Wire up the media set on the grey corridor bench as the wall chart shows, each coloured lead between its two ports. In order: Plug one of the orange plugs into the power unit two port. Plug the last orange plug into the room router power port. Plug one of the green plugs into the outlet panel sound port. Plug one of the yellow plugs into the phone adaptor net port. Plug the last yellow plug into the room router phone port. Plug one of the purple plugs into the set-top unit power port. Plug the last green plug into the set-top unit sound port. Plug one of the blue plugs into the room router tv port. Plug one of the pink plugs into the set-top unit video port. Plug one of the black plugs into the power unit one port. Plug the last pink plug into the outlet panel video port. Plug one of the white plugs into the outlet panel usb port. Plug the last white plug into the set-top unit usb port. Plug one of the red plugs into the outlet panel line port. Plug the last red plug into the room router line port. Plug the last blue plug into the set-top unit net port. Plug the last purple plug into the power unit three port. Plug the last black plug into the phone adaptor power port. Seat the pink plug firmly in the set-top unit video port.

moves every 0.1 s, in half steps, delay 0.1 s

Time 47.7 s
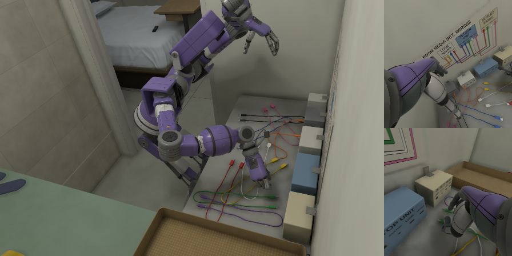C538 R539736439541591496485502401009t517530606i518564608m506543575r490540566e449681455 L545632526500600500408500538096t515512623i521394624m504394625r487393622e531629595

R485556463498504512500
R490532482499502507500
R496512495
hold
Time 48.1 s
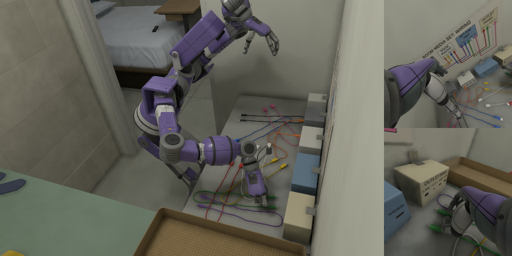C538 R535745432534594494482501402009t517530606i518564608m506543575r490540566e450683455 L545632526500600500408500538096t515512623i521394624m504394625r487393622e531629595

hold
R508510488
R513522475
R513532475
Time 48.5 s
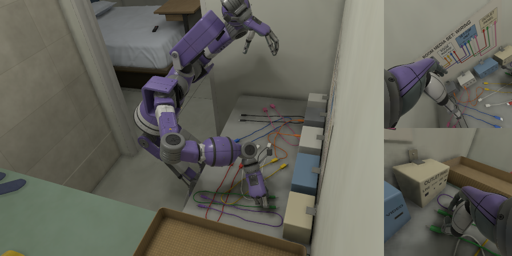C538 R537748430534594494482501402009t517530606i518564608m506543575r490540566e452684456 L545632526500600500408500538096t515512623i521394624m504394625r487393622e531629595

R507534482
R505528491
R500520496e507500501
R500512500
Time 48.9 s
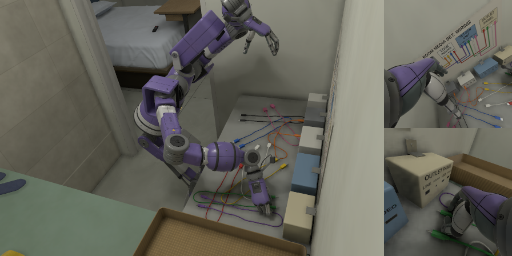C538 R538753427534594494482500402008t517530606i518563607m506543574r490540566e454686456 L545632526500600500408500538096t515512623i521394624m504394625r487393622e531629595

Ri499501501
hold
R501510502501498502500t500505500i500497501
hold
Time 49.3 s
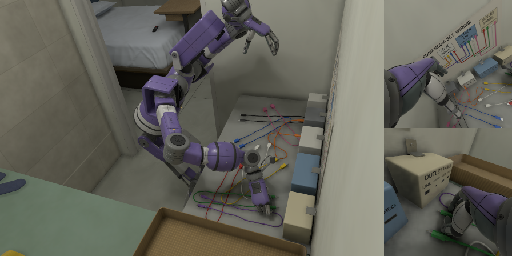C538 R538753427534594493482500402008t517531606i518563606m506543574r490540566e454686456 L545632526500600500408500538096t515512623i521394624m504394625r487393622e531629595

hold
Ri499502501
Rt500501500
Rt500501500
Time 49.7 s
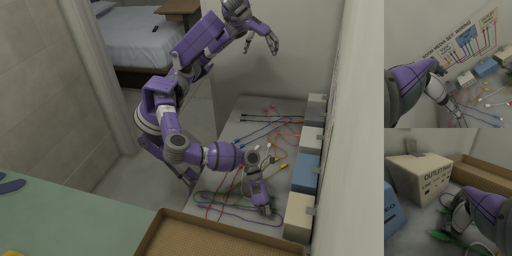C538 R538753427534594493482499402003t517535606i518563606m506543574r490540566e454686456 L545632526500600500408500538096t515512623i521394624m504394625r487393622e531629595

Rt500502500
Rt500502500i499502502
Rt500502500
hold
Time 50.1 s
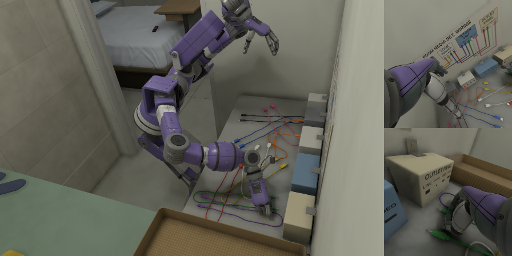C538 R538753427534594493483499402001t517537606i518564606m506543574r490540566e454686456 L545632526500600500408500538096t515512623i521394624m504394625r487393622e531629595

hold
hold
Rt500501500
hold
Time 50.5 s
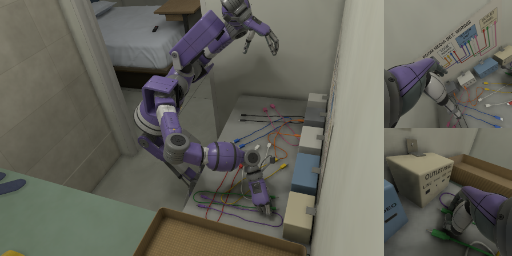C538 R538753427534594493483499402001t517538606i518564606m506543574r490540566e454686456 L545632526500600500408500538096t515512623i521394624m504394625r487393622e531629595

hold
Rt500501500
hold
hold
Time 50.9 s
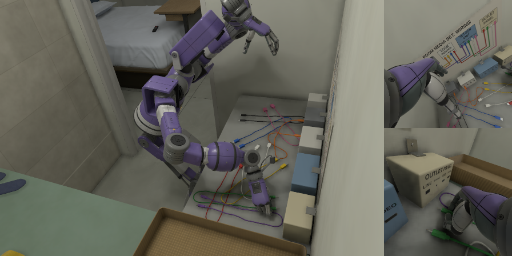C538 R538753427534594493483499402000t518538607i518564606m506543574r490540566e454686456 L545632526500600500408500538096t515512623i521394624m504394625r487393622e531629595

Rt500497499i500501501
Rt500500498i500498500m500500498r500500499
Rt501503497i501495499m500500497r500500497
Rt501505497i501494499m500500497
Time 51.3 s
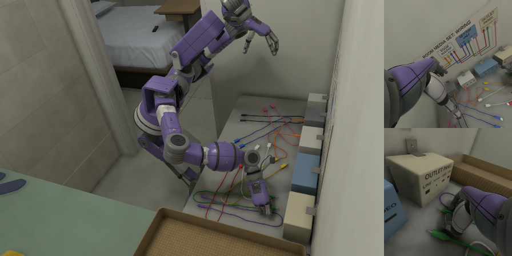C538 R538753427534594493482499402000t518538605i518563605m506543573r490540565e454686456 L545632526500600500408500538096t515512623i521394624m504394625r487393622e531629595

Rt500501501i499503502m500500501r500500502
Rt499497501i499501502r500500502
Rt500501500i500498501m500500499r500501500
Rt501504497i501494499m500500497r500500497
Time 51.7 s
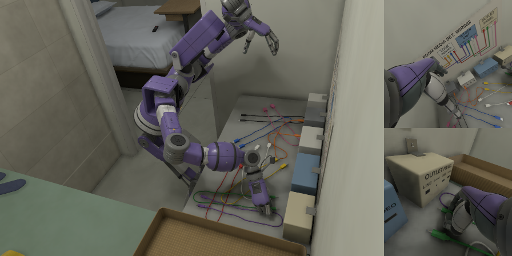C538 R538753427534594493483499402000t518538605i518563606m506543573r490540565e454686456 L545632527500600500408500538096t515512623i521394624m504394625r487393622e531629595

R501504502r500500497
R502494504m500500497r500500497
R502480504m500500497r500500497
R500462500m500500497
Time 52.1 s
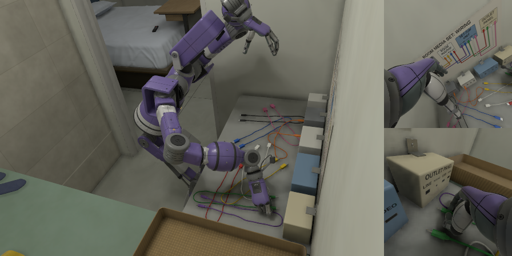C538 R538751428534594494483500401000t518539604i519561606m506543569r490541561e454685456 L546632526500600500408500538096t515512623i521394624m504394625r487393622e531629595

R500452500t500505498i500495498m500500497r500501497
R500448500m500500497
R500458500m500500497r500501497
R500478500
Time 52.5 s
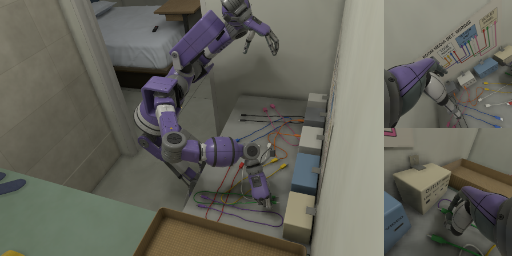C538 R538742427534594494483500402000t518539605i518561606m506543565r490542558e452682456 L545632526500600500408500538096t515512623i521394624m504394625r487393622e531629595

Ri501494498m500501498r500501498
hold
R500500500
R490492496500508500500
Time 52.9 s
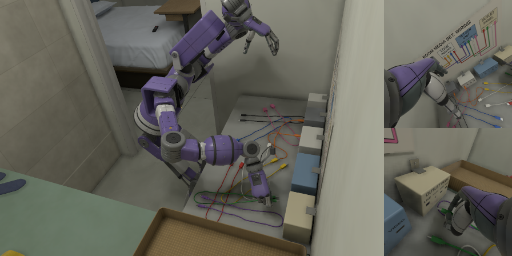C538 R538741427534594494483500402000t518539605i518561607m506544563r490543556e452682456 L545632526500600500408500538096t515512623i521394624m504394625r487393622e531629595

R472476484500522500500t501506497m500501499r500501500
R469478474500530500500
R487500469500530500500
R508522473500522500500e537504506
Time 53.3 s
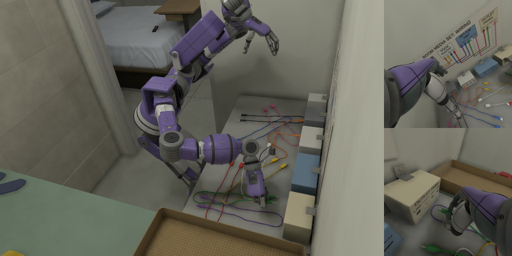C538 R533738423533594488466500406000t518539605i518561607m506545562r490543556e452682456 L545632526500600500408500538096t515512623i521394624m504394625r487393622e531629595

R518530481e535504507
R516522491
R507512497
hold
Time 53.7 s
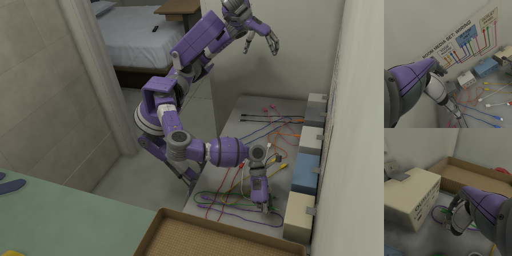C538 R536743420532594487461500408000t518539605i518561607m506545562r490544556e457682457 L545632526500600500408500538096t515512623i521394624m504394625r487393622e531629595

hold
hold
R513498499501500502500
R524496496
R529496497501498502500
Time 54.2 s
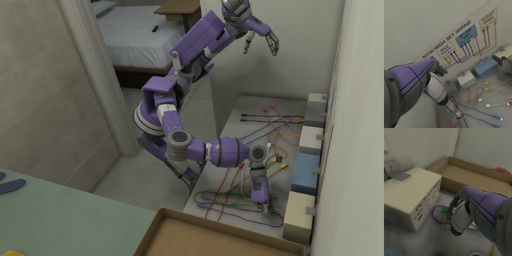C538 R538743420531594487462500408000t518539605i518561607m506545562r490544556e460682457 L545632526500600500408500538096t515512623i521394624m504394625r487393622e531629595

R523498497
R516498496500498500500
R509498496
R507500497
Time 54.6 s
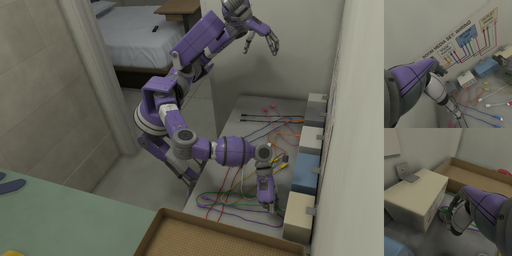C538 R542742419531594488463500407000t518539605i518561607m506545562r490544556e463683458 L545632526500600500408500538096t515512623i521394624m504394625r487393622e531629595

R506500498
R504500498
hold
hold
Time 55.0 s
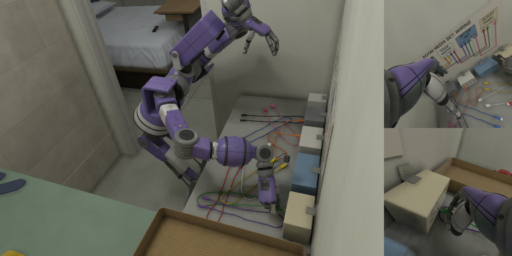C538 R543742419531594488463500407000t518539605i518561607m506545562r490544556e464683459 L545632526500600500408500538096t515512623i521394624m504394625r487393622e531629595

hold
hold
hold
R504500500t501511494i502490495m500500501r500499500
Rt502515491i503486492
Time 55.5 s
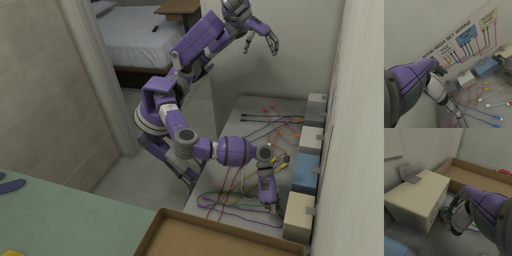C538 R543742419531594488463500407000t518539605i518561607m506545562r490543556e464683459 L545632526500600500408500538096t515512623i521394624m504394625r487393622e531629595

R508500499t502516491i503485492
R510500498i503485491
R515498500r500501500
R515500500
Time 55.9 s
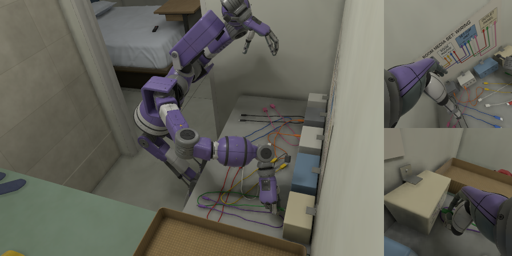C538 R544742418531594488462500407000t517540605i518561607m506545563r490543556e466683459 L545632526500600500408500538096t515512623i521394624m504394625r487393622e531629595

R514500498m500500499
R516500497
R519498499
R519500499
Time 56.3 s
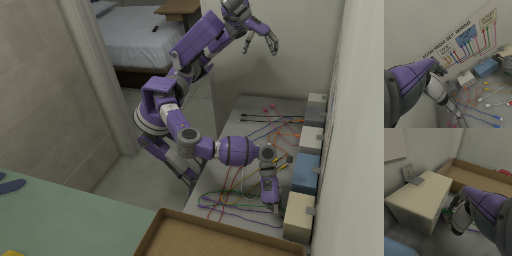C538 R545742418531594488462500408000t515541605i518561607m506545562r490544556e467683460 L545632526500600500408500538096t515512623i521394624m504394625r487393622e531629595

hold
R513500501
hold
hold
R503498501
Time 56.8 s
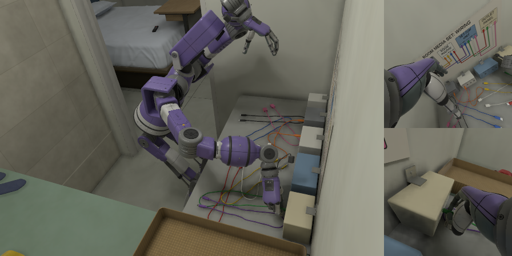C538 R546742417531594488462500408000t515541605i518561607m506545562r490544556e468683460 L545632526500600500408500538096t515512623i521394624m504394625r487393622e531629595

R498498501
R496498500
R496498502
R498498501
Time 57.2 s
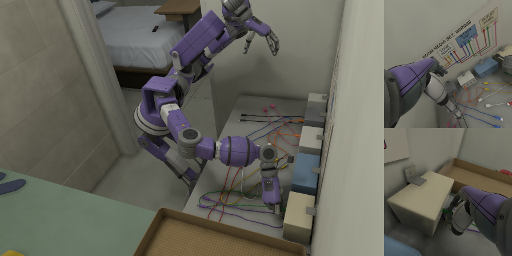C538 R546742418531594488463500407000t517540605i518561607m506545562r490544556e467683460 L546632526500600500408500538096t515512623i521394624m504394625r487393622e531629595

R502500499t503511493i502488493
Rt501504498i501496498
Rt500499500i500501500
Rt500498500
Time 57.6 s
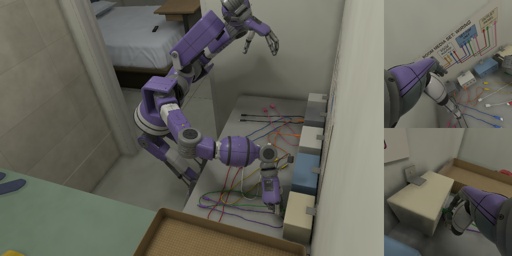C538 R546742417531594488463500407000t516540605i518561607m506545562r490544556e467683460 L545632526500600500408500538096t515512623i521394624m504394625r487393622e531629595

Rt500498500i500502500
R500500500t500497500i500502500
Rt500493500i499505500m500499502r500499501
R500500500t500492502m500499506r500498505
Rt501493502i500502500r500499505
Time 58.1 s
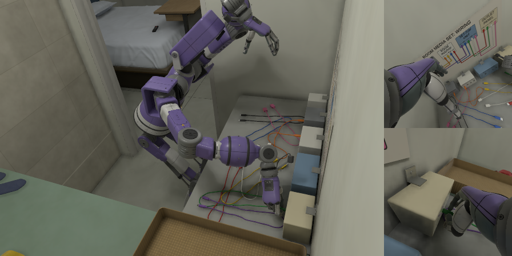C538 R546742417531594488463500407006t516534605i518565607m506545563r490543556e467683460 L545632526500600500408500538096t515512623i521394624m504394625r487393622e531629595

Rt501496500i500499500m500500506r500499505
Rm500500506r500499505
Rt500499499
Rm500499504r500499504
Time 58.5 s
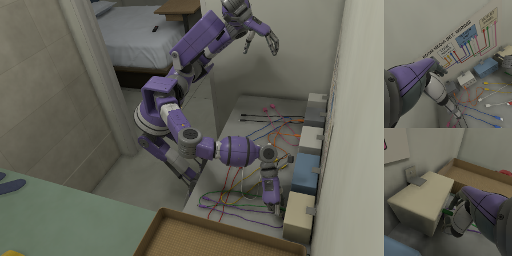C538 R546742417531594488463500407011t517529606i517566607m506544571r490541563e467683460 L545632526500600500408500538096t515512623i521394624m504394625r487393622e531629595

Rm500500502
hold
R498496501
R493480503
R487462505501498502500
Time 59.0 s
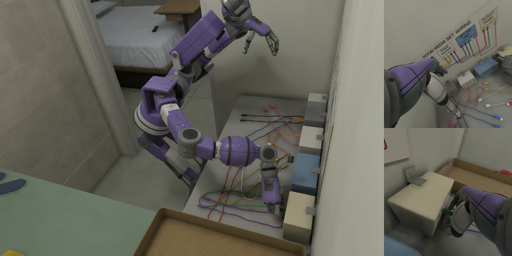C538 R546741418531594488463500407011t517529606i517566608m506544574r490540566e466683459 L545632526500600500408500538096t515512623i521394624m504394625r487393622e531629595

R482456508502490504500
R479458507502482506500e467472488
R483470505503476507500e468478490
R486476504503472507500
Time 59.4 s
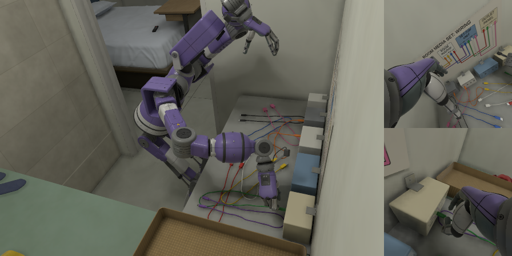C538 R542734419530595490469500405011t517529606i517566608m506544574r490540566e462679458 L545632526500600500408500538096t515512623i521394624m504394625r487393622e531629595

R486484504501470508500
R489484505501470508500
R491486510500468511500
R492490512499472509500
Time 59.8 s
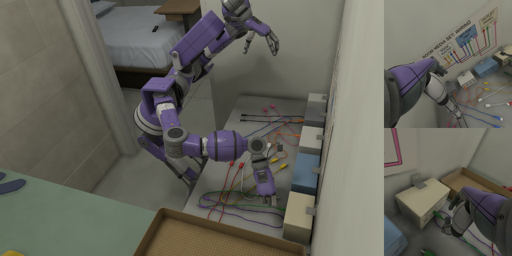C538 R539729420524597498492500400011t517529606i517566608m506544574r490540566e454677456 L545632526500600500408500538096t515512623i521394624m504394625r487393622e531629595

R495494509500482506500
hold
hold
hold
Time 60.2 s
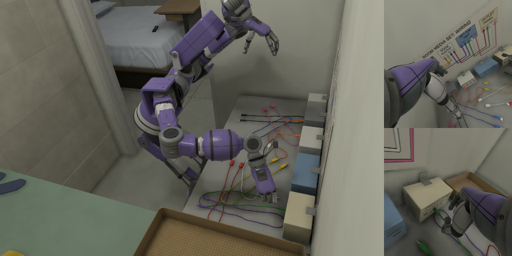C538 R538728422521598500503500400011t517529606i517566608m506544574r490540566e452677456 L545632526500600500408500538096t515512623i521394624m504394625r487393622e531629595

Rt501499502i500501503
Rt501494509i498508511
Rt502480517i497523517
Rt501470516i498532513
Rt499469509i500527505
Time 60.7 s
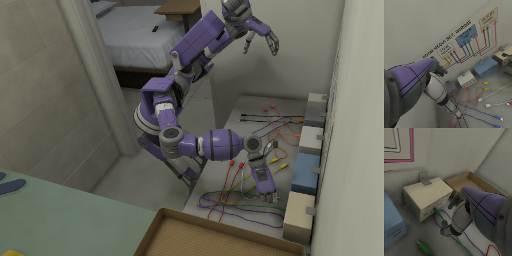C538 R538728422521598501503500400040t519511622i514588625m506544574r490540566e452677456 L545632526500600500408500538096t515512623i521394624m504394625r487393622e531629595

Rt498478501i501514500
Rt497489499i501508499
Rt497494499
hold
hold
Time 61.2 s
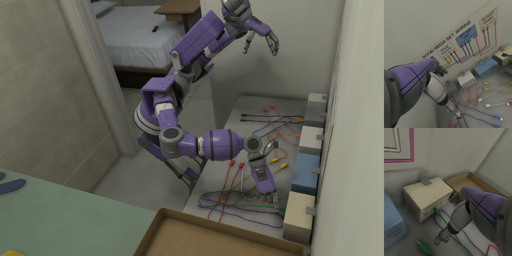C538 R538728422521598501503500400072t515488623i516606624m506544574r490540566e452677456 L545632526500600500408500538096t515512623i521394624m504394625r487393622e531629595

hold
R499498509499484503500t500505501i499495501
R501494519499470507500t500511501i499489501
R502492525498462512500t500516501i499488501
R505494526496462512500t500513500i500487500
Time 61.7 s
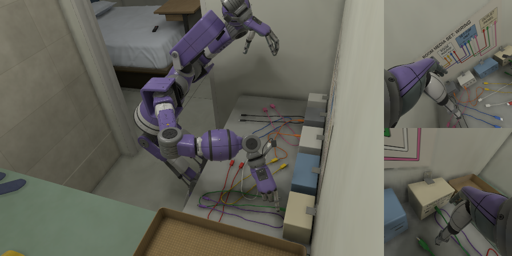C538 R538727425517598502517500401060t515495624i515597625m506544574r490540566e450676455 L545632526500600500408500538096t515512623i521394624m504394625r487393622e531629595

R505496526496462510500t500512500i500487500
R505498526496462510500t500513500i500487500e487492499
R505498526496462510500t500514500i500487500e491490499
R505498526496464510500t500512500i500487500
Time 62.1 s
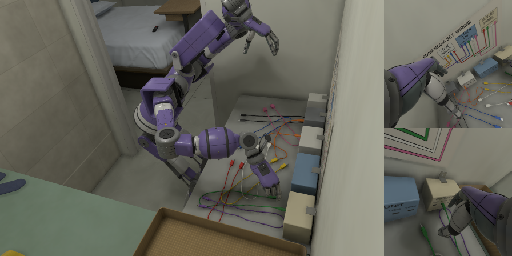C538 R539727430508600503543499410036t515512624i515582625m506544574r490540566e448675455 L545632526500600500408500538096t515512623i521394624m504394625r487393622e531629595

R505498526495464509500t500510500i500488500
R507498527492462508500t500508500i500495500
R507500527492462508500t500501500i500496500
R507500527492462508500t500503500
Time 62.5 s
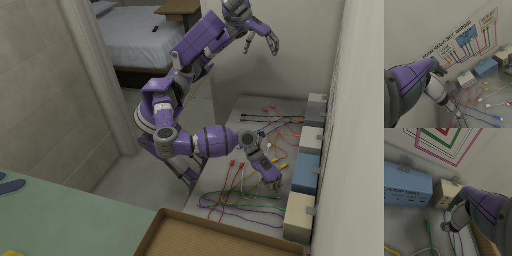C538 R540726436501600499566498425018t515524624i515570625m506544574r490540566e447675455 L545632526500600500408500538096t515512623i521394624m504394625r487393622e531629595

R505500526492462508500t501502499i501495499r500500499
R505500528490462508500t501514497i502486497m500500498r500500498
R505500528490462506500t500503500i500498500m500499500r500499500
R507500527492462506500t501511498i501490498m500500498r500500499
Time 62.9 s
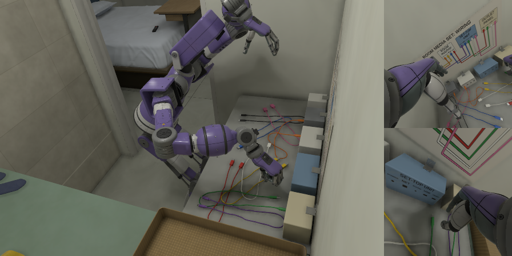C538 R541726441497600492584498445007t516530623i516561624m506544573r490540565e446675455 L545632526500600500408500538096t515512623i521394624m504394625r487393622e531629595

R505500528491464504500t500494502i499507502m500500501r500500501
R506500530491462504500t500495501i499506501e497492499
R505500528488462503500m500500502
R506500526488462503500
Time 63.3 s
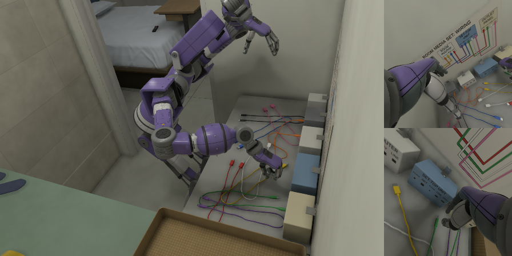C538 R542726447497599484595498470012t515528624i516566625m506544574r490540566e445675455 L545632526500600500408500538096t515512623i521394624m504394625r487393622e531629595

R505502528490462502500
R505502528490462502500
R505502528489462500500
R505500526488464498500
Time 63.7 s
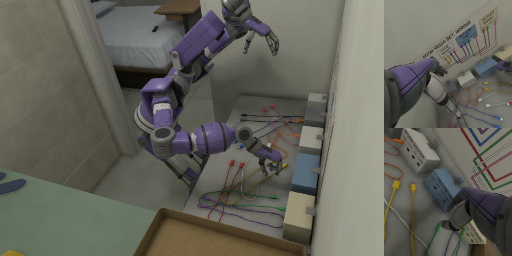C538 R543726451501597477600498494014t515526624i515568625m506544575r490540566e445675455 L545632526500600500408500538096t515512623i521394624m504394625r487393622e531629595

R505502528490462498500
R504502524490466498500
R502502514493478499500
R500500506
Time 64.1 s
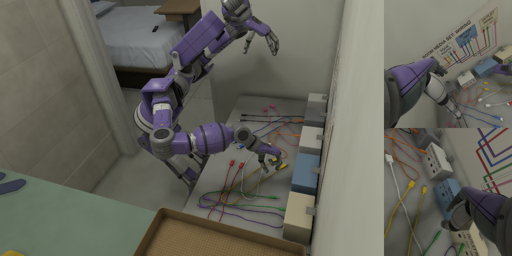C538 R545727457510595469598497522014t515526624i515568625m506544575r490540566e443676455 L545632526500600500408500538096t515512623i521394624m504394625r487393622e531629595

hold
hold
R502502510497486499500
R502502521492470497500
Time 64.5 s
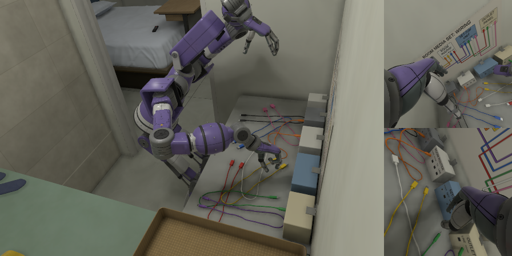C538 R545727458511595469597497524014t515526624i515568625m506544575r490540566e443676455 L545632526500600500408500538096t515512623i521394624m504394625r487393622e531629595

R505502526490462496500
R505502526490462496500
R505504526491462493500e500498500
R504504524491462493500
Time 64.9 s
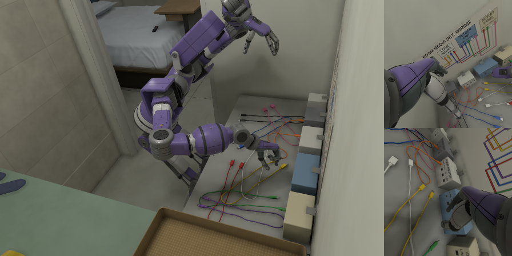C538 R546727462520592467589497546014t515526624i515568625m506544575r490540566e443676455 L545632526500600500408500538096t515512623i521394624m504394625r487393622e531629595

R504504524491462493500
R502506525492462492500
R504504524494462492500
R504504524494462490500
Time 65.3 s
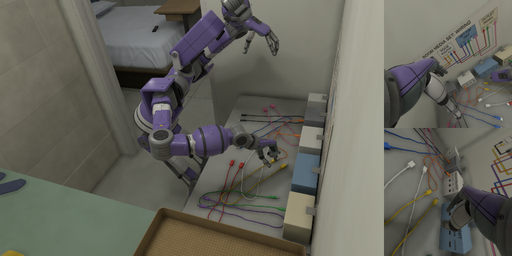C538 R547728468536588469570496571014t515526624i515568625m506544575r490540566e442677455 L545632526500600500408500538096t515512623i521394624m504394625r487393622e531629595

R504506524494462490500
R503508523494462490500
R503508523494462492500
R503508523495462489500
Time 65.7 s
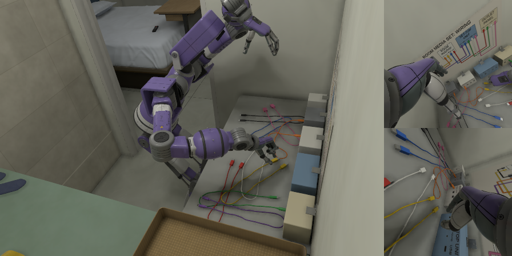C538 R548729473549584476549496587014t515526624i515568625m506544575r490540566e443680455 L545632526500600500408500538096t515512623i521394624m504394625r487393622e531629595

R503510523495462489500
R504512520497462488500
R504514520497462488500e516514502
R505516517497462488500e519516503
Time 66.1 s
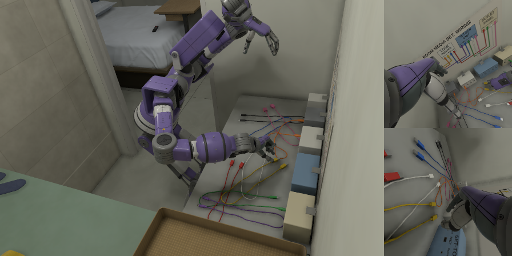C538 R549731478561579489523495597014t515526624i515568625m506544575r490540566e445683455 L545632526500600500408500538096t515512623i521394624m504394625r487393622e531629595

R505518517498462490500e526520504
R504520514500462489500e530520505
R504522514502462488500
R503524512502462488500
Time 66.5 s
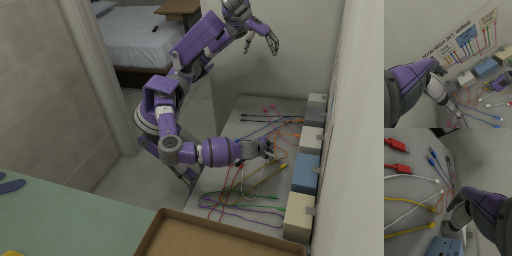C538 R551734482567574506496495600014t515526624i515568625m506544575r490540566e451687456 L546632526500600500408500538096t515512623i521394624m504394625r487393622e531629595

R504524509502462488500
R504524509504462488500
R504524509504462488500e542538517
R503524507504464490500e543544521
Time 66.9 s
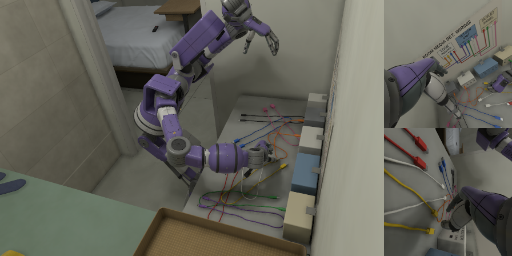C538 R551739485569567527468495595014t515526624i515568625m506544575r490540566e459694459 L545632526500600500408500538096t515512623i521394624m504394625r487393622e531629595

R502518506502478495500e530530515
hold
hold
hold
